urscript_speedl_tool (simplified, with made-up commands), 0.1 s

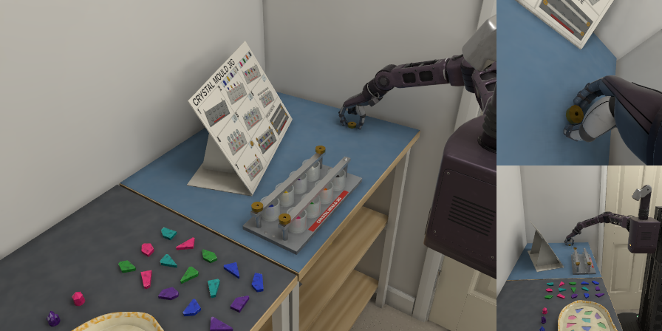R 289 747 1290, 0 100 0, -80 0 60, 36, tips 13 15 105, 20 64 105, 5 64 105, -9 34 55, -18 33 50. Base. Camera 759, -3 57 82, 100 6 0

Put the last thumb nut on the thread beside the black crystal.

speedl(in_tool([0.000, 0.000, 0.000, 0.00, 0.00, 0.00]), a=5)
rq_move(166)
set_thumb([0.000, 0.000, 0.000])
set_index([0.000, 0.000, 0.000])
set_middle([0.000, 0.000, 0.000])
set_ring([0.000, 0.000, 0.000])
set_little([0.000, 0.000, 0.000])
set_base([0.000, 0.000, 0.00])
